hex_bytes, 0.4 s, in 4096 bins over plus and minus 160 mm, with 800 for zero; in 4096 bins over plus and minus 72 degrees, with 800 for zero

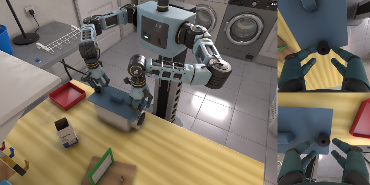R -209 595 672, 4 100 7, -89 0 46, 42, tips 19 -29 131, 19 29 131, -19 29 131, -19 -29 131. L 4 595 523, 6 100 -5, 71 -1 70, 42, tips 19 29 131, 19 -29 131, -19 -28 131, -19 28 131. Base. Camera 756, -1 69 72, 100 1 0

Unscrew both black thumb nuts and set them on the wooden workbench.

854754802870802D61A0480080080080080080080080080080080080084674E80487A803D61A01800800800800800800800800800800800800800800800
